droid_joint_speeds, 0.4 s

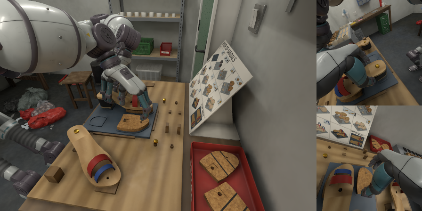R joints 154 21 -111 102 82 -80 102, 765 36 105, -9 5 -99, 92 -38 -10, 92, tips 21 2 153, 30 113 155, 5 114 155. L joints 139 54 -97 108 130 -66 -40, 635 122 95, -17 -2 -99, 0 100 -2, 52, tips 21 -21 153, 29 -93 154, 6 -93 155. Torso joints 283. Base. Camera 949 -414 463, -15 79 -59, 98 19 0

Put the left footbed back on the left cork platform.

[0.00, 0.00, 0.00, 0.00, 0.00, 0.00, 0.00, 0.23, 0.000, 0.000, 0.000, 0.000, 0.000, 0.000, 0.000, 0.000, 0.000, -0.01, 0.01, 0.00, 0.00, 0.00, -0.01, -0.01, 0.69, 0.000, 0.000, 0.000, 0.000, 0.000, 0.000, 0.000, 0.000, 0.000, 0.000, 0.000, 0.000, 0.000]
